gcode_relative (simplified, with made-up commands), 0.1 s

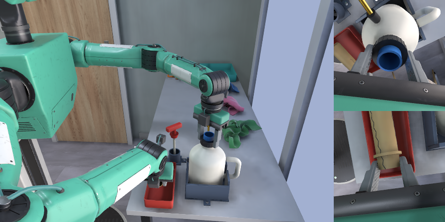R 473 -196 99, 5 44 -90, 99 -12 0, 36. L 652 -120 209, -3 0 -100, 66 -76 -2, 56. Base. Camera 506 -775 685, 1 88 -48, 100 -3 -3

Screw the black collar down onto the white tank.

T1 G91 G1 X0.0 Y0.0 Z0.0 A0.0 B0.0 C0.0 S23.2
T2 G91 G1 X0.0 Y0.0 Z0.0 A-0.3 B-0.1 C-12.9 S44.1
